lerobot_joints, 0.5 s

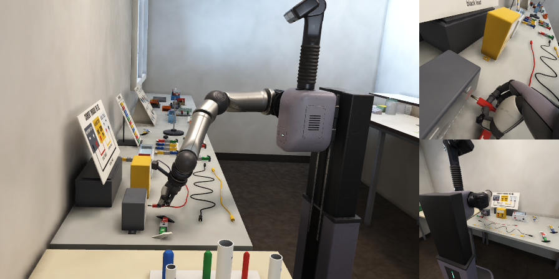R joints 94 -7 47 65 89 68 6, 561 48 37, 46 24 -85, -14 -93 -34, 2, tips 15 27 90, 15 47 91, 5 38 53, -8 30 52. Torso joints 828. Base. Camera 688 1261 568, -23 -95 -23, -97 22 6
{"j1.pos": 94.0, "j2.pos": -7.4, "j3.pos": 46.7, "j4.pos": 65.1, "j5.pos": 89.3, "j6.pos": 67.9, "j7.pos": 6.3, "grip.pos": 3, "thumb_x.pos": 15.2, "thumb_y.pos": 27.5, "thumb_z.pos": 89.8, "index_x.pos": 15.5, "index_y.pos": 46.9, "index_z.pos": 91.5, "middle_x.pos": 5.1, "middle_y.pos": 38.0, "middle_z.pos": 52.6, "ring_x.pos": -8.3, "ring_y.pos": 30.4, "ring_z.pos": 52.4, "t1.pos": 827.6, "forward.pos": 0.0, "left.pos": 0.0, "turn_left.pos": 0.0}

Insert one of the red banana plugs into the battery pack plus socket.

{"j1.pos": 93.1, "j2.pos": -7.7, "j3.pos": 46.9, "j4.pos": 62.1, "j5.pos": 89.5, "j6.pos": 67.9, "j7.pos": 4.2, "grip.pos": 0, "thumb_x.pos": 16.1, "thumb_y.pos": 35.2, "thumb_z.pos": 86.6, "index_x.pos": 16.9, "index_y.pos": 40.0, "index_z.pos": 87.9, "middle_x.pos": 5.1, "middle_y.pos": 38.0, "middle_z.pos": 52.5, "ring_x.pos": -8.3, "ring_y.pos": 30.3, "ring_z.pos": 52.4, "t1.pos": 827.6, "forward.pos": -0.1, "left.pos": 0.0, "turn_left.pos": 0.0}
